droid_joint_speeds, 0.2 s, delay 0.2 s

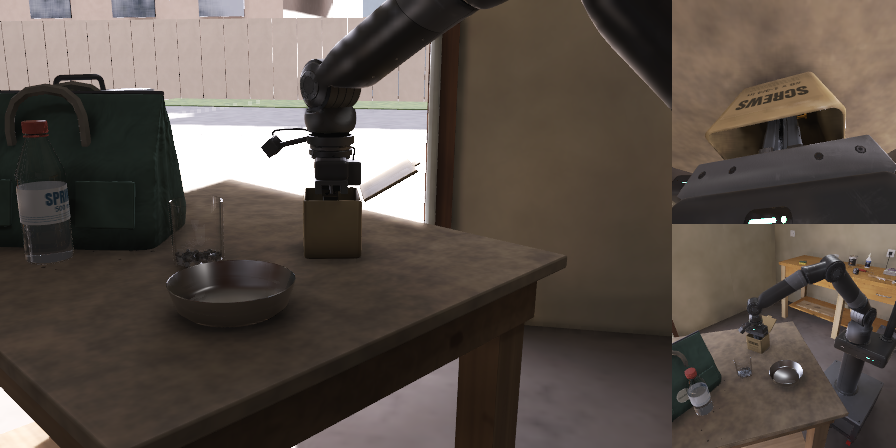R joints 21 39 -15 81 11 62 -52, 613 -339 25, 0 0 -100, 23 -97 0, 3. Camera 409 609 298, 20 -95 -26, -98 -20 0

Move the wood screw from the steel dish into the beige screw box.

[0.00, 0.00, 0.00, 0.00, 0.00, -0.01, 0.00, 0.85]
